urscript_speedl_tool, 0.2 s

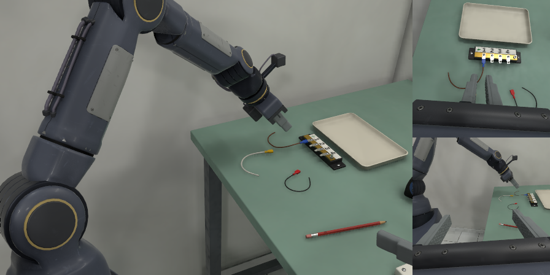R 260 397 401, -58 24 78, 81 5 59, 110. L 179 554 894, 58 78 24, 38 0 -92, 14. Camera 641, -1 55 83, 100 1 0

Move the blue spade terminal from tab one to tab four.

speedl(in_tool([0.000, 0.000, 0.000, 0.00, 0.00, 0.00]), a=5) # right
rq_move(0) # right
speedl(in_tool([0.057, 0.027, 0.095, 0.02, -0.05, 0.03]), a=5) # left
rq_move(223) # left
